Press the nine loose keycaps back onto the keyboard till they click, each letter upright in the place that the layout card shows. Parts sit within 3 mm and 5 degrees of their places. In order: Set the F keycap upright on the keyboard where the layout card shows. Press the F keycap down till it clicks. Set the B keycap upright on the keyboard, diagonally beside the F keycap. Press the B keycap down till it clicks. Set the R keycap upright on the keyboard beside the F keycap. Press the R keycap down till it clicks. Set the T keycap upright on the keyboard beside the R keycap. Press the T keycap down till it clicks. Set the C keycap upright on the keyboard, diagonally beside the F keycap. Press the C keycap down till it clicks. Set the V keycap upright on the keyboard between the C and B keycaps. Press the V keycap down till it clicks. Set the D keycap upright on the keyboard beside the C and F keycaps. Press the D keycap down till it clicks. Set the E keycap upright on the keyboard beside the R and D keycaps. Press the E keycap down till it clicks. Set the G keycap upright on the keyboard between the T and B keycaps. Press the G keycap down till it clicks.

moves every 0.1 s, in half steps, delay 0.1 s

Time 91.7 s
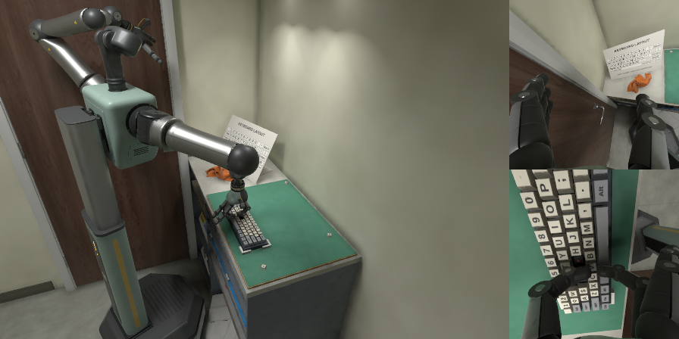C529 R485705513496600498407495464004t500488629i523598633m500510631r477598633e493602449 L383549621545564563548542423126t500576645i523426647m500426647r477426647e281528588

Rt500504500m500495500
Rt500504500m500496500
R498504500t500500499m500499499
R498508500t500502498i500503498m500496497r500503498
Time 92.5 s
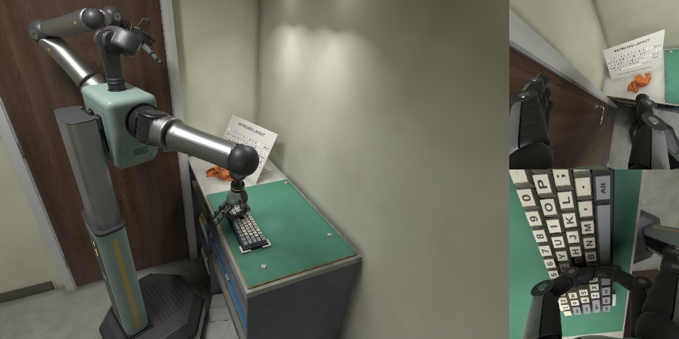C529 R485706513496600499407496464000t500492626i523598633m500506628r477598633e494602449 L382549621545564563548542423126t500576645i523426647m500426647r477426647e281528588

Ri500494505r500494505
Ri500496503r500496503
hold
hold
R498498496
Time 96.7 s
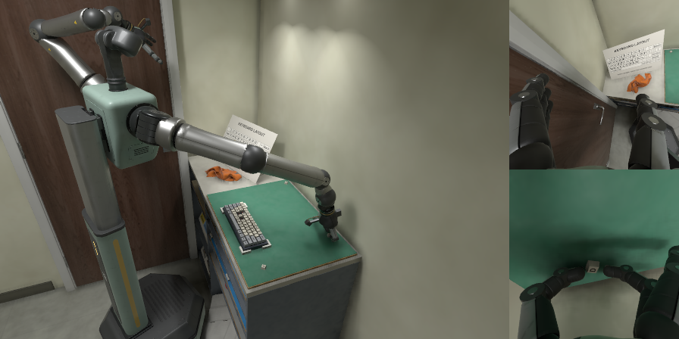C529 R585713495524595519474488596025t500478629i523603629m500520630r477603629e500613472 L383549620545564563548542423126t500576645i523426647m500426647r477426647e280528588

hold
Rm500495500
R498496500t500503500m500495500
Rm500495500
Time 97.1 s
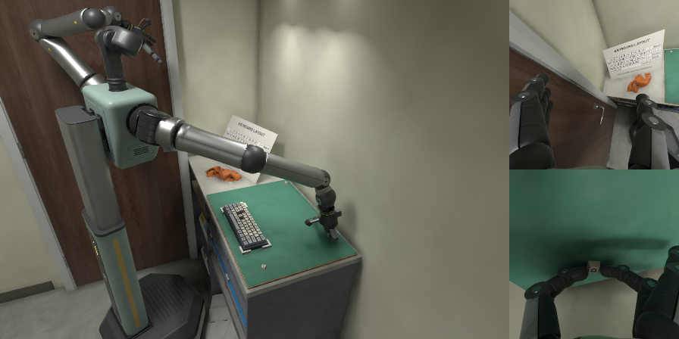C529 R586713495524595519474488596014t500483629i523603629m500515630r477603629e500613473 L383549621545564563548542423126t500576645i523426647m500426647r477426647e280528588

Rt500503500m500495500
Rt500499500m500499500
Rt500501499i500498502m500497498r500498502
Ri500494505r500494505
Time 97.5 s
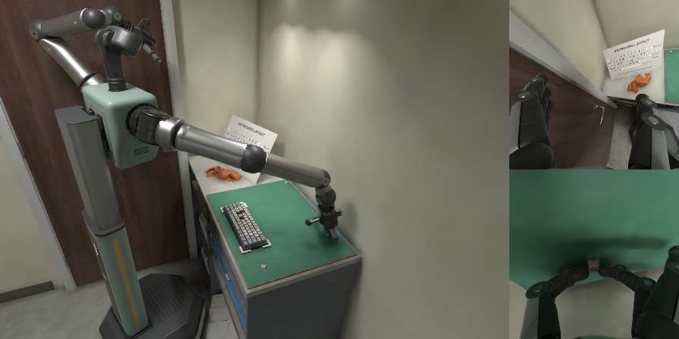C529 R586713495524595519474488596011t500484629i523603629m500512631r477603629e500613473 L383549621545564563548542423126t500576645i523426647m500426647r477426647e280528588

Rt500502499m500496499
Ri500494505m500497499r500494505
R490498497i500494505r500494505
R483500493i500494504r500494504
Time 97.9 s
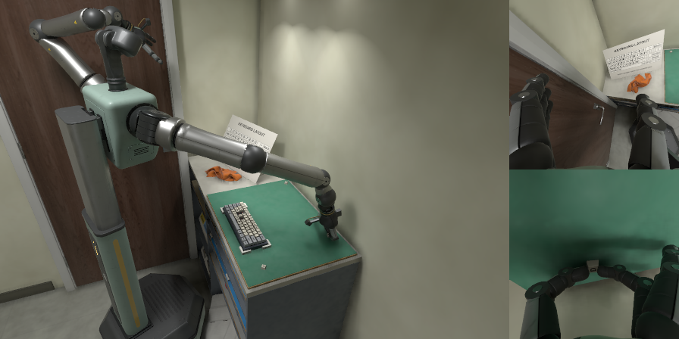C529 R585713495524595519474488596010t500484629i523597634m500512630r477597634e500612471 L383549621545564563548542423126t500576645i523426647m500426647r477426647e280528588

R473500490i500497502r500497502
R463498487
R455500484i500499501r500499501
R453500482
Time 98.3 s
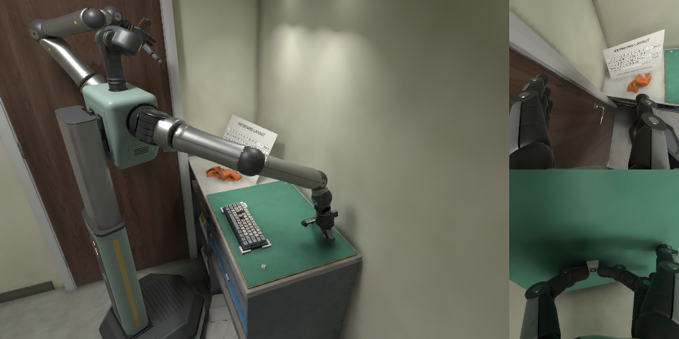C529 R579712493524595518474488596010t500484629i523592637m500512630r477592637e497610459 L383549621545564563548542423126t500576645i523426647m500426647r477426647e280528588

R455500484
R461500487
R469502489i500501499r500501499
R479502492
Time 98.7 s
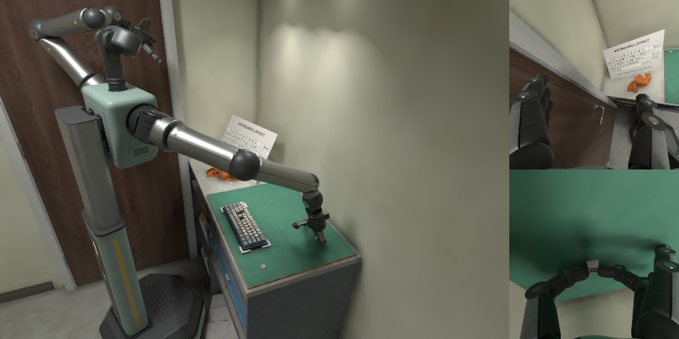C529 R571712490525595518474488596010t500484629i523591638m500512630r477591638e493607450 L383549621545564563548542423126t500576645i523426647m500426647r477426647e280528588

hold
R494500498i500499500r500499500
Rt500501500i500499501m500499500r500499501
R498498500t500499500m500501500
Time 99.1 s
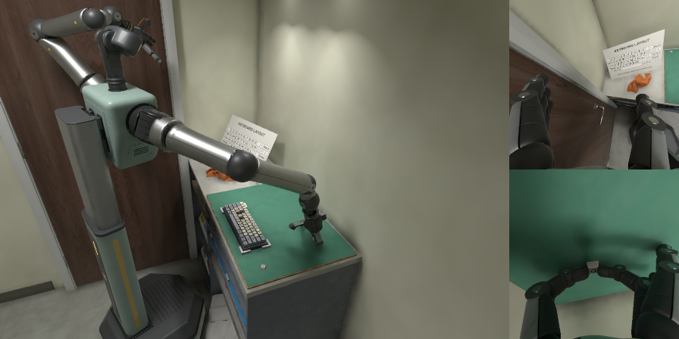C529 R569712489524595518474488596010t500484629i523591638m500512630r477591638e492607448 L383549621545564563548542423126t500576645i523426647m500426647r477426647e280528588

R498496500
R500492500t500498500m500502500
R500488500t500498500
R500484500500500502500i500505496m500502500r500505496
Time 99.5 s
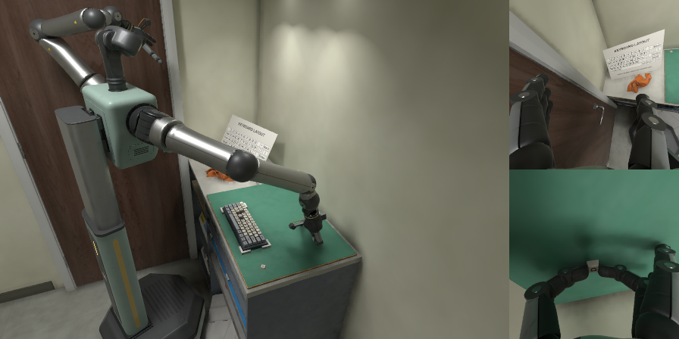C529 R569711489524595518474488596013t500483629i523591638m500513631r477591638e492606448 L383549621545564563548542423126t500576645i523426647m500426647r477426647e280528588

R500482500497500508500i500508494m500502500r500508494
R500480502493502513500i500509493m500502500r500509493
R500480502488502521500i500507494r500507494e531492563
R502480500484500527500i500504496r500504496e539494595
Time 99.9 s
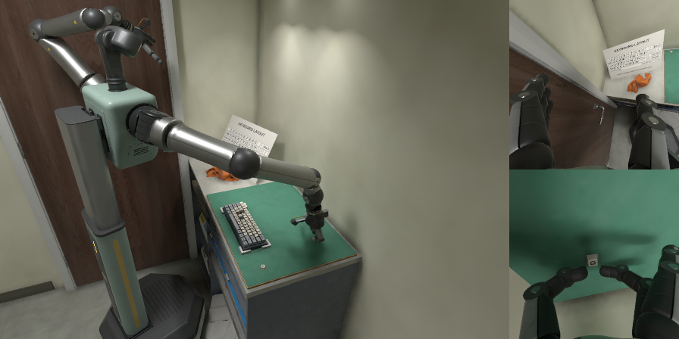C529 R569708489514598514476490597016t500482629i523599632m500515631r477599632e496605455 L383549620545564563548542423126t500576645i523426647m500426647r477426647e280528588

R504478502484500529500i500503497r500503497e542500626
R500486502488502521500e526504604
R502492502t500501500
hold
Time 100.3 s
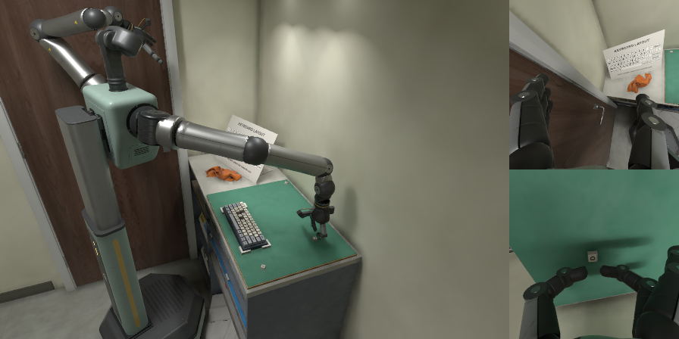C529 R569706489499600506478494597016t500482629i523602629m500516631r477602629e502606474 L384549621545564563548542423126t500576645i523426647m500426647r477426647e280528588

R496500496498500500500
hold
R498500502
hold
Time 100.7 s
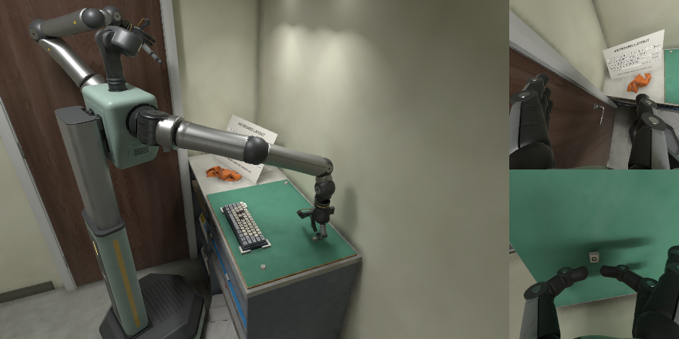C529 R569706489499600505478495597015t500483629i523602629m500516631r477602629e502606475 L383549620545564563548542423126t500576645i523426647m500426647r477426647e280528588

hold
hold
hold
hold
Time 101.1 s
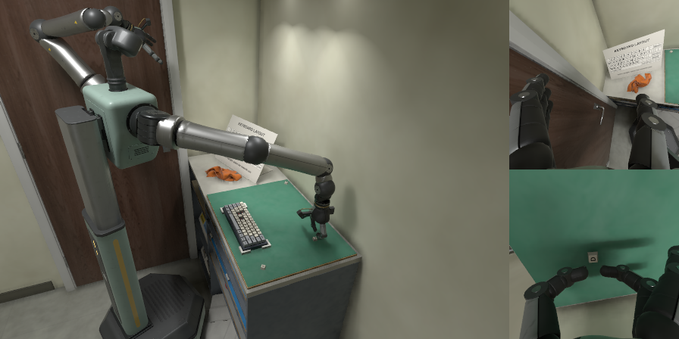C529 R569706489499600505478495597015t500483629i523602629m500516631r477602629e502606475 L383549621545564563548542423126t500576645i523426647m500426647r477426647e280528588

hold
hold
hold
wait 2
R494508500
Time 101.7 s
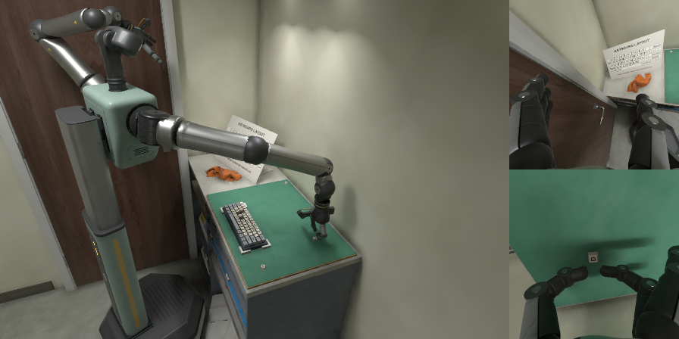C529 R569706489499600505478495597015t500483629i523602629m500516631r477602629e502606475 L383549621545564563548542423126t500576645i523426647m500426647r477426647e280528588

R490518501500502500500
R490522501
R494520502
R498514502
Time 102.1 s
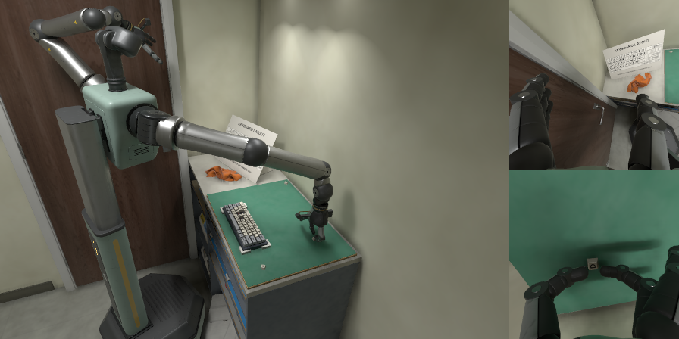C529 R568711489499600505478495598015t500483629i523602629m500516631r477602629e501608475 L383549621545564563548542423126t500576645i523426647m500426647r477426647e280528588

R498508500
hold
R498500500t500502500m500498500
Rt500505500m500495500
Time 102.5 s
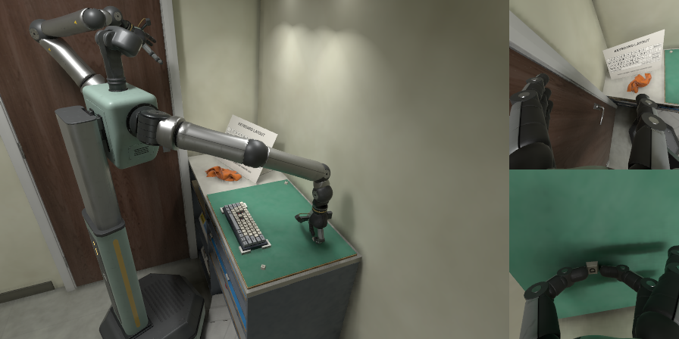C529 R568712489499600505479495598015t500483629i523602629m500516631r477602629e501609476 L383549621545564563548542423126t500576645i523426647m500426647r477426647e280528588

hold
R500498500t500504500m500495500
Rt500499500m500499500
Rt500501499i500498502m500496498r500498502
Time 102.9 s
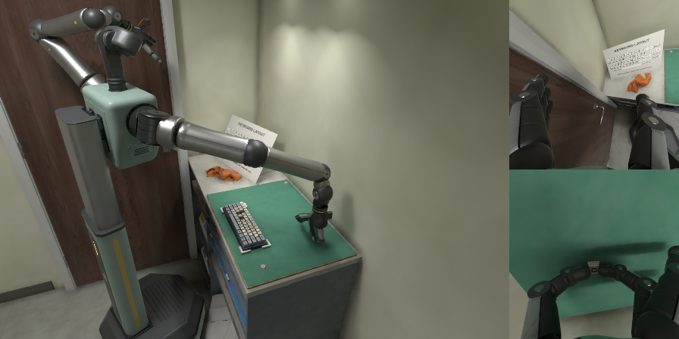C529 R568712489499600505479495598009t500486630i523602629m500512631r477602629e501610477 L383549621545564563548542423126t500576645i523426647m500426647r477426647e280528588

Rt500501498i500496504r500496504
Rt500502499i500495504m500496498r500495504
Ri500494505r500494505
Rt500502499
